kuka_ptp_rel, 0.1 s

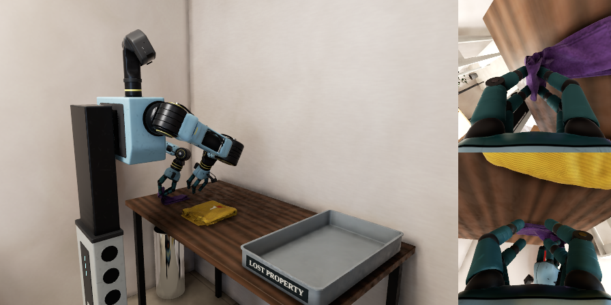R joints 62 7 -89 77 82 -57 -131, 407 140 96, -12 48 -87, -97 -26 0, 30, tips 18 -23 131, 19 23 131, -19 23 131, -19 -23 131. L joints 54 55 -88 107 -104 96 29, 298 271 66, -44 21 -87, 78 -39 -49, 7, tips 18 9 131, 19 -14 133, -19 -11 132, -19 11 131. Torso joints 810. Base. Camera -429 -1134 562, 63 76 -18, 77 -64 0

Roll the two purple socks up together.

R: PTP_REL {A1 0.01, A2 0.00, A3 -0.01, A4 0.03, A5 -0.03, A6 0.00, A7 0.05}
R: GRIP(29.5)
L: PTP_REL {A1 -0.05, A2 -1.63, A3 0.17, A4 -3.15, A5 1.30, A6 0.87, A7 -0.11}
L: GRIP(0.0)
